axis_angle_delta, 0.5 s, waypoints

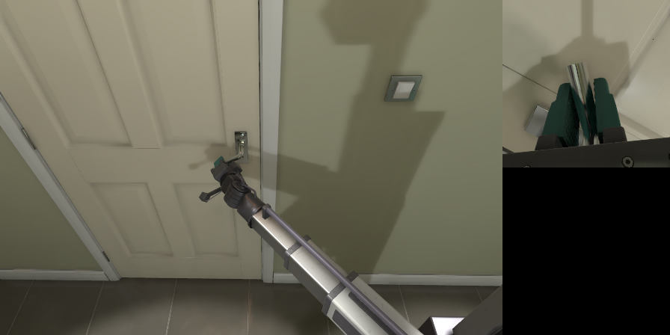R 535 -652 976, 34 -91 -23, 62 4 78, 18. Base. Camera 393 168 1837, 4 -68 -73, -100 -2 -3

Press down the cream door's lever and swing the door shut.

position: 1.0 -0.6 2.4; rotation: 0.02 -1.00 0.00 22.0; gripper: 0.0
base: 0.0 0.0 0.0
